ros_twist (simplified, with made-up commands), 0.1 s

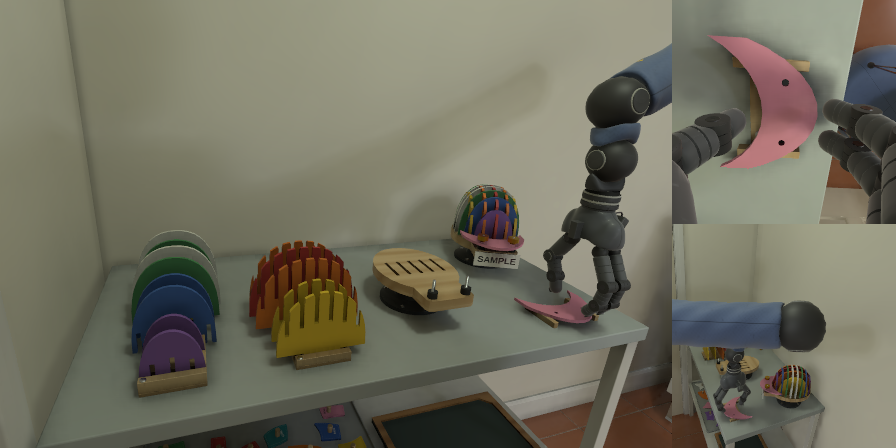R 517 -226 854, 0 0 -100, -100 9 0, 66, tips 0 -45 177, 15 43 178, -15 44 178. Camera 59 504 1216, 86 -39 -32, -40 -92 5

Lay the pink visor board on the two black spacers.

twist: {linear: {x: -0.011, y: 0.011, z: -0.039}, angular: {x: 0.00, y: 0.00, z: 0.00}}
gripper: {position: 0.066}
thumb: {thumb_x: 0.000, thumb_y: 0.000, thumb_z: 0.000}
index: {index_x: 0.000, index_y: 0.000, index_z: 0.000}
middle: {middle_x: 0.000, middle_y: 0.000, middle_z: 0.000}
